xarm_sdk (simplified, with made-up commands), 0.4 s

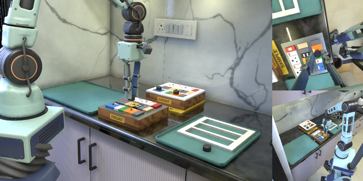R 266 -288 121, 0 0 -100, -89 46 0, 23. Base. Camera -719 -489 421, 94 18 -28, 19 -98 3
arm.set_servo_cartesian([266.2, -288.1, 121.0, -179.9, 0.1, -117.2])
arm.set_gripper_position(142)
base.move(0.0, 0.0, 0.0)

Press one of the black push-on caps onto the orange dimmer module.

arm.set_servo_cartesian([266.7, -288.2, 113.2, -179.8, 0.0, -117.2])
arm.set_gripper_position(83)
